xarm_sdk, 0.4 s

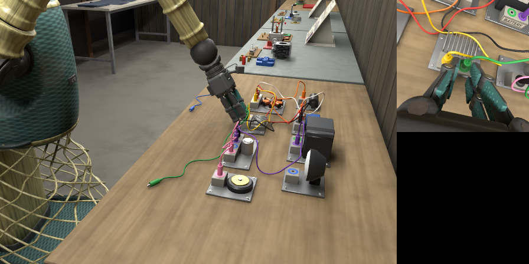R 790 -74 50, 53 -14 -84, -22 -97 2, 22. Base. Camera 755 -1140 501, -8 89 -44, 100 10 0
arm.set_servo_cartesian([789.9, -73.7, 50.0, 178.3, -33.2, -12.1])
arm.set_gripper_position(165)
base.move(0.0, 0.0, 0.0)

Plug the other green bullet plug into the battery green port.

arm.set_servo_cartesian([779.8, -71.8, 65.9, 178.3, -33.1, -12.0])
